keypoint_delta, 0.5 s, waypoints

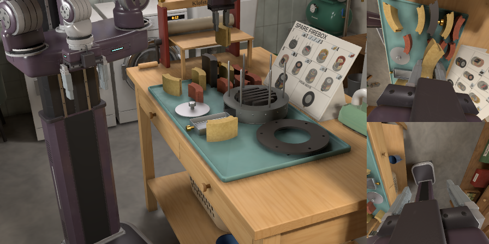R -288 489 1209, 0 100 0, -81 0 -59, 94. L 129 501 1841, 0 100 0, 94 0 33, 31. Base. Camera 792, -2 45 90, 100 4 0

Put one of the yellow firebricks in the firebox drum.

R501499503501501500501500500 L501500503491500497510500503 B491555501
